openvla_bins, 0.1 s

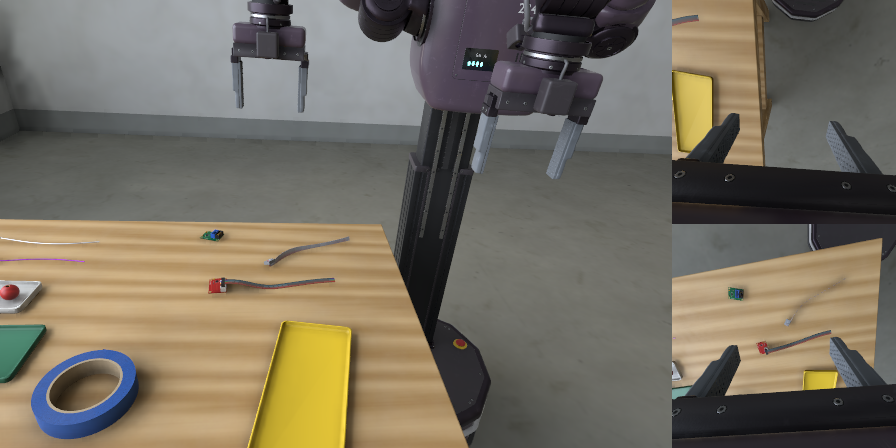R -112 -209 720, -7 87 48, 100 5 5, 93. L 235 -76 543, -8 87 49, 100 7 5, 90. Camera 468, 7 -87 -48

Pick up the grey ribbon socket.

127 134 129 127 121 124 193 125 128 131 129 122 131 159
